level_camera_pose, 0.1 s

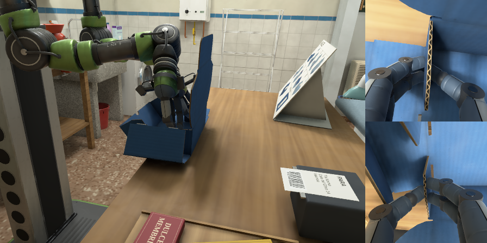R -14 274 629, 19 96 -18, 24 13 96, 0, tips 0 -7 145, 12 7 146, -12 7 146. L 46 321 848, 51 85 -10, -20 0 -98, 0, tips 0 7 144, 12 -7 145, -12 -7 145. Base. Camera 1206, 1 37 93, 100 -3 0
R496568407519596482524513596000t500500500i500500500m500500500 L511580462551585490480500402000t500500500i500500500m500500500 B500500500

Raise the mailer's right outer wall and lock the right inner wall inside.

R496569407518597481524514596000t500524486i500480490m500482491 L511582462550586489479500402000t500478487i500518491m500519490
